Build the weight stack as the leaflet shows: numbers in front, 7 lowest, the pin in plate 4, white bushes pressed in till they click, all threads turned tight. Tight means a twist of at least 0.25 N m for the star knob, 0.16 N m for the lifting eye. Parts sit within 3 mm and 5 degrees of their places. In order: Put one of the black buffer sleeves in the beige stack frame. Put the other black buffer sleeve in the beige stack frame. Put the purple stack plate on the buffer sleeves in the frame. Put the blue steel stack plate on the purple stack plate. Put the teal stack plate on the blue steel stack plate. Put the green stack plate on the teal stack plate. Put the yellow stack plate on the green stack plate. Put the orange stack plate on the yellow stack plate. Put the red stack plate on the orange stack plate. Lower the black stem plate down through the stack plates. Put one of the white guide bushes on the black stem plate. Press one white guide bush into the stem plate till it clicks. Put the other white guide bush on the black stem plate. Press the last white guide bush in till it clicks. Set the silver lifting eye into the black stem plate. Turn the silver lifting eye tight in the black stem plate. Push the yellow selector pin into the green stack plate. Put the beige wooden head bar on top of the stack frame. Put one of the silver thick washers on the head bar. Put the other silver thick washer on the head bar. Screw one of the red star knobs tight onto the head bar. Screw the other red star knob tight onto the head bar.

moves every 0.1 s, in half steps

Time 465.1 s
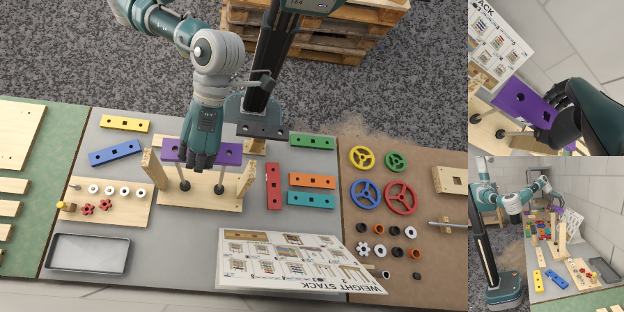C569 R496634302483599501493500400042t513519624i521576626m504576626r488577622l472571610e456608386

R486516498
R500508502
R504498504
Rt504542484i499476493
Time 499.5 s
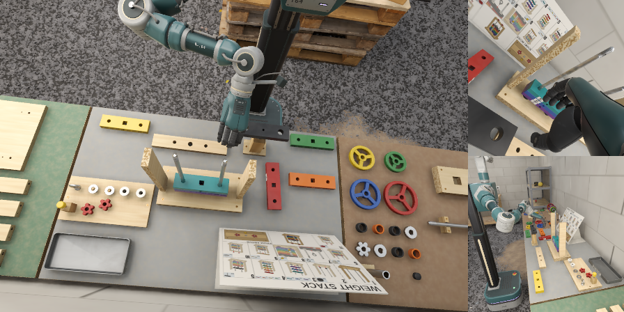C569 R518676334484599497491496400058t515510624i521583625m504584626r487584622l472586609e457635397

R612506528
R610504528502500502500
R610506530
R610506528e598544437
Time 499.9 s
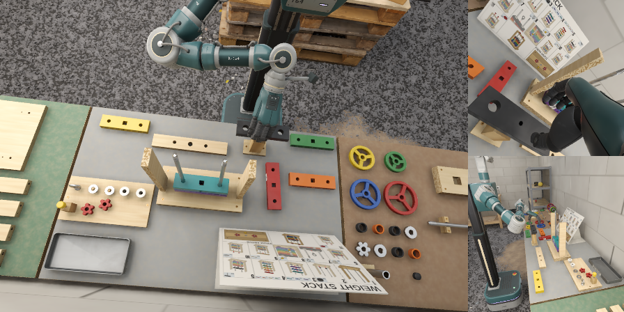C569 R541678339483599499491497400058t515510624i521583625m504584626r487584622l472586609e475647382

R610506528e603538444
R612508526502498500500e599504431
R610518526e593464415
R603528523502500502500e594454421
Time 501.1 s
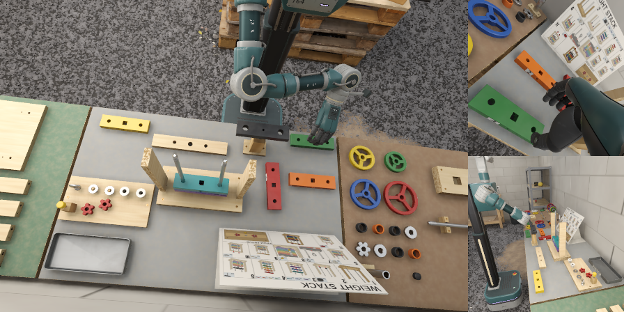C569 R602709350482598501491500400058t515510624i521583625m504584626r487584622l472586609e531657367

R527568503e518554554
R512552501e507544547
R502534500e500530532
hold
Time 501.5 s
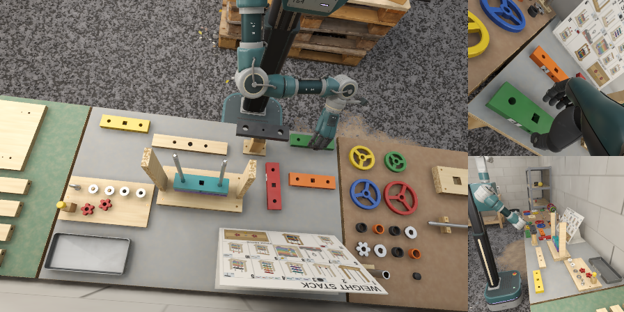C569 R605721351482598501491500400058t515510624i521583625m504584626r487584622l472586609e534667376

hold
hold
R502500502
R502508502
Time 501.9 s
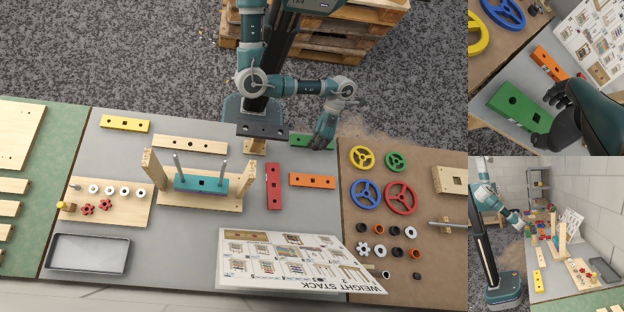C569 R605722350482598501491500400058t515510624i521583625m504584626r487584622l472586609e533667377

R502522502e501518524
R502532502502500498500e500528536
R500534502e500528538
R500524502e501520528
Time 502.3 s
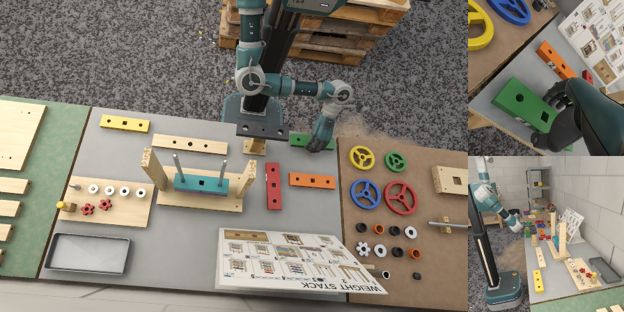C569 R605728351483598502491501400058t515510624i521583625m504584626r487584622l472586609e534671383

Re502508514
hold
R500500500
Rt500506500i500494500m500494500r500495500l500495500
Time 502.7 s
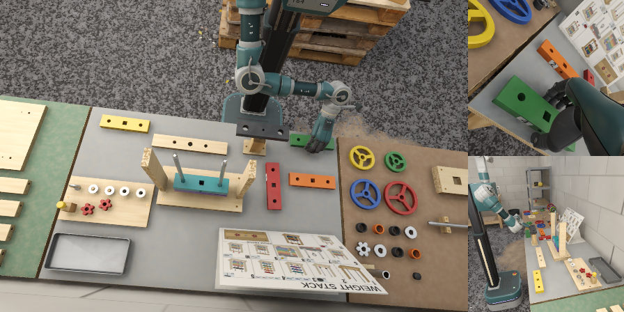C569 R605729351483599502491501400058t515510624i521583625m504584626r487584622l472586609e534672384

Rt500512500i500489500m500489500r500489500l500489500
Rt500512500i500488500m500488500r500488500l500489500
Rt500503500i500499500m500496500r500494500l500494500
Rt501516497i500493498m500497498r500497499
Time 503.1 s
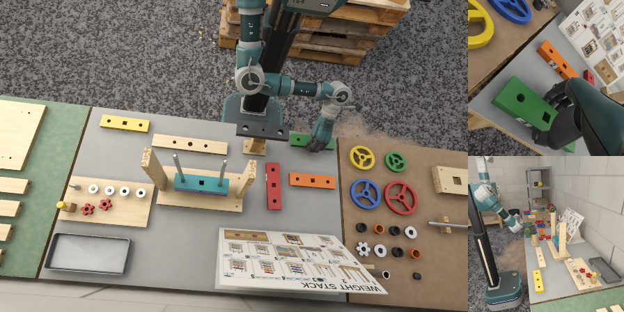C569 R605729350483599502491500400046t515515625i521576626m504576626r487576622l472575609e534672384

Rt503534491i500484496m500493497r500495499
Rt505545484i499477494m500489496r501493498
Rt505542484
R502498502t506544483i499474493m500485496l500497500
Rr500493499
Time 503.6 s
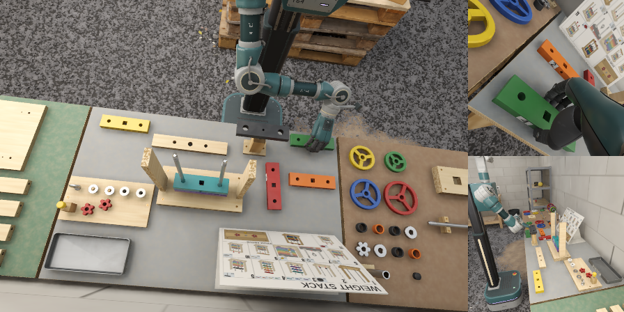C569 R605729351483599502492500400043t514519624i520576625m504577625r488577622l472574609e534672384

hold
hold
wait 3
Re502488482
Re502478468
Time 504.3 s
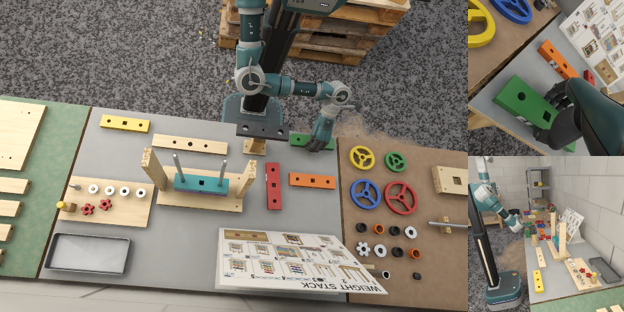C569 R605729351483599502492500400043t514519624i520576625m504577625r487577622l472572609e533672383

R502490502e502474464
R500474502e500476468
R500452502e497480476
R496436504e494482481
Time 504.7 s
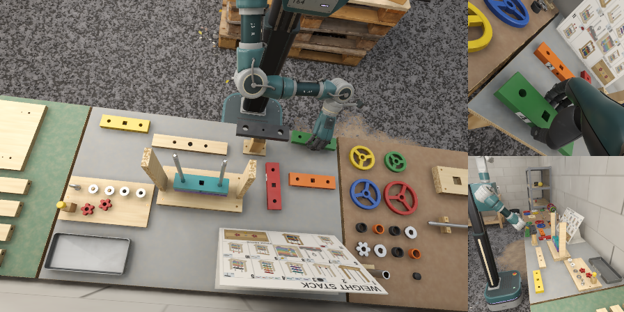C569 R605723351483599502491500400042t519519624i520577625m504576625r487575622l472572609e533667377

R489418509t500543483i500472493r500494499
R478408517
R474408517
R474424517500500502500
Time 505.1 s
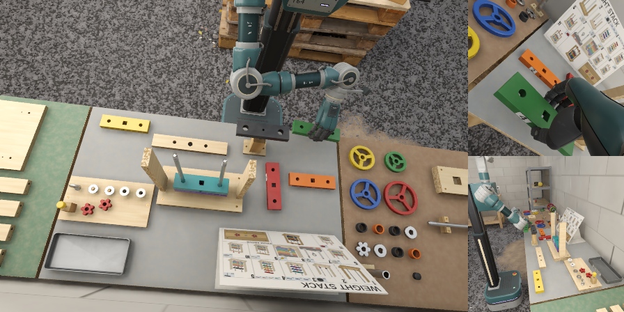C569 R601707354484599502491500400042t519519624i520577626m504576626r487575622l472572609e529664374

R477436515e484486484
R481440514500498500500t499543483e487454453
R473434513e486396409
R457418511500500502500e482352393
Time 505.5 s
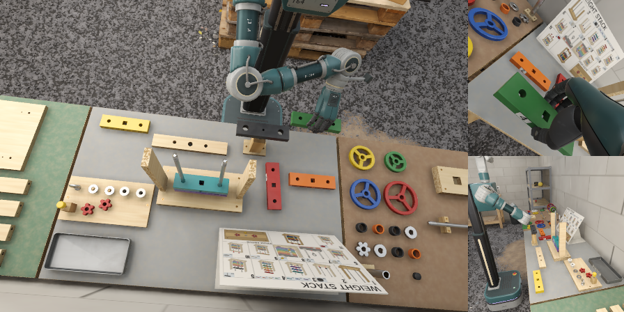C569 R596694356484599501492500400042t518519624i520577626m504576626r487575622l472572609e526654364

R440408503t498543483r501493498e470350413
R433406495e455366441
R428414484e437370459
R422420470e425360474
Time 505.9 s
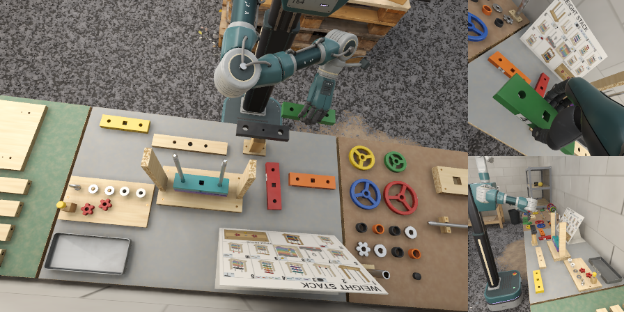C569 R581677354484599501492500400042t516519624i520577626m504576626r487575622l472572609e517626350

R419428459e415356491
R416434453e409372512
R418438453500500502500e399406529
R418438453t499543483i500473492r501494499e398434543
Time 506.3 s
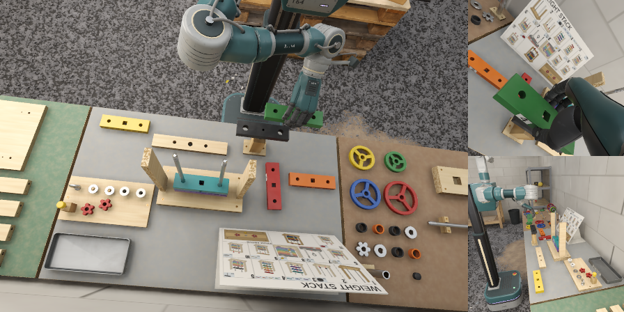C569 R564665344484599502492500400042t516519624i520577626m504576626r487575622l472572609e497601351

R420438452e401452553
R422436450e404458559
R422436452e410464564
R422438450e415476568
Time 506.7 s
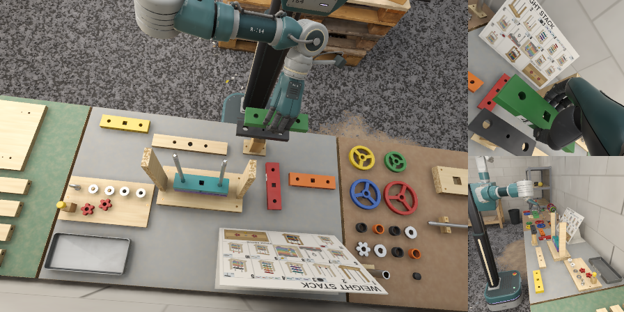C569 R548655335484599502492500400042t514519624i521576626m504577626r488577622l472572609e477592363

R420444452
R418444449
R418446447
R420450446
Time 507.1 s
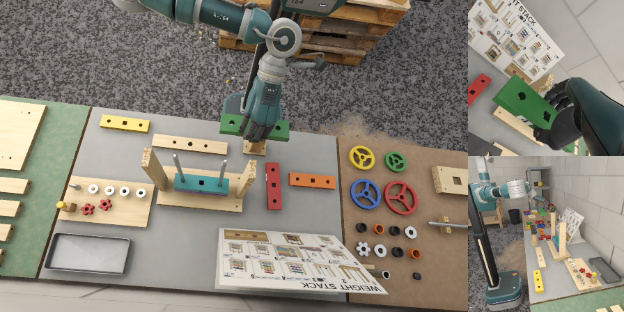C569 R528644322484599502492501400042t514519624i521576626m504577626r488577622l472572609e463590377

R420454446
R417458445e469496546
R415460443e472496541
R415462443e479498532
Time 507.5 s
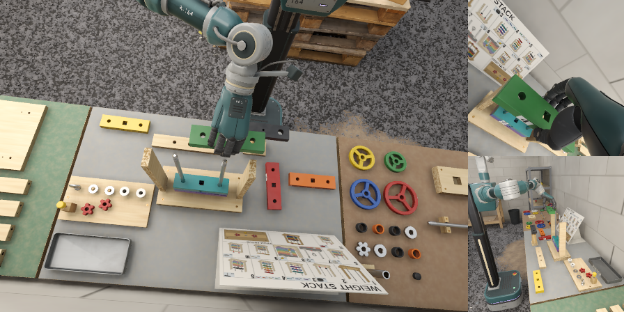C569 R512638312484599502492501400042t514519624i521576626m504577626r488577622l472572609e456590387

R422466448e485502524
R433472455e492498515
R452488467t503543483e495500509
R476504483e496506504
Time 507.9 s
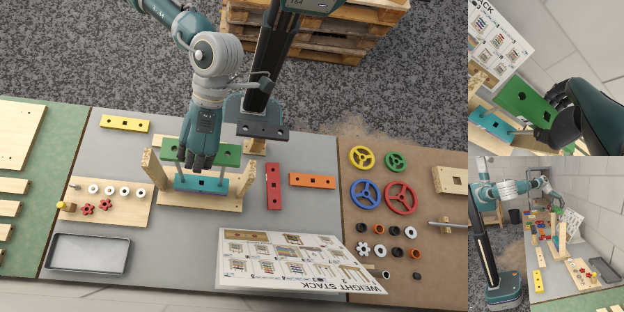C569 R495635301484599502492501400042t514519624i521576626m504577626r488577622l472572609e454590390

R494512497e498512500
R502504502e498504502
hold
R504488504498500500500
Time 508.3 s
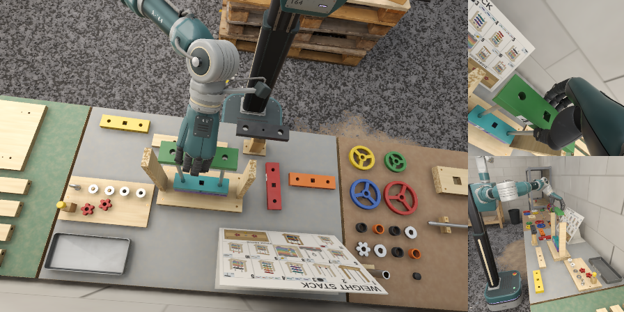C569 R495638301484599502492501400042t514519624i521576626m504577626r488577622l472572609e454591390

hold
R504494502498500500500
R506504503496502502500
R506510503494502503500
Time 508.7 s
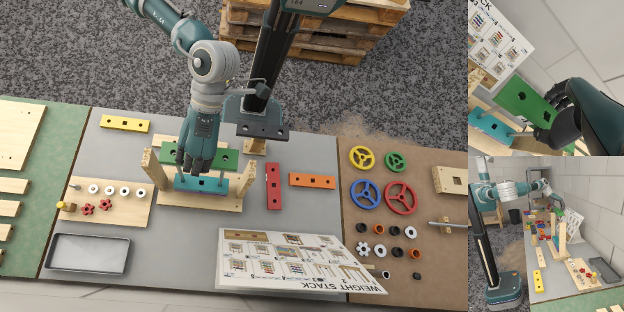C569 R495639301483599500492499400042t514519624i521576626m504577626r488577622l472572609e454591390

R504514504496500502500
R502518504
R502528504
R502544502t504543483
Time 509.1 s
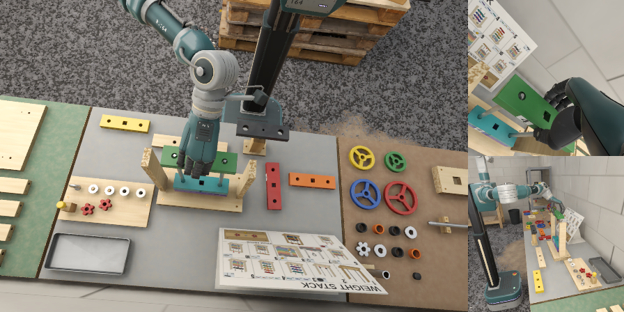C569 R495645301482598499492498400042t514519624i521576626m504577626r488577622l472572609e453594390

R504566504
R504580504e501526494
R502588504e503528492
R502588502e503530490
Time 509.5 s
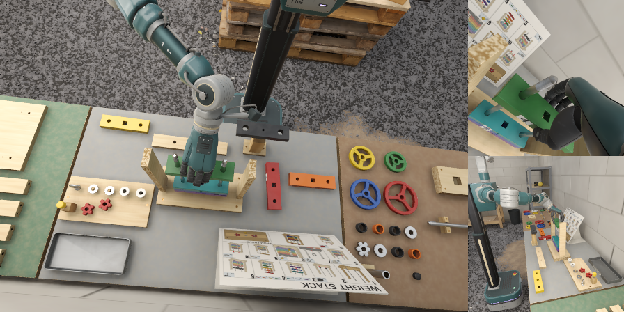C569 R495665301482598499492498400042t515519624i521576626m504577626r488577622l472572609e454600389

R502590504e509534487
R502588504
R502586504
R502584504
